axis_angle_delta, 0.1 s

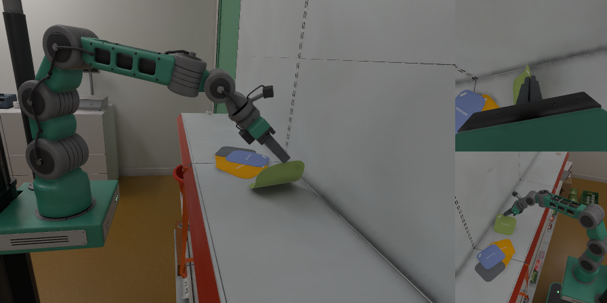R 671 -162 1171, 72 0 -70, 0 -100 0, 2. Camera 368 -813 1417, 21 92 -33, 98 -20 6

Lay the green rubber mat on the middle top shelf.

position: 0.0 -2.4 -3.6; rotation: -0.62 -0.33 -0.71 0.1; gripper: 0.3
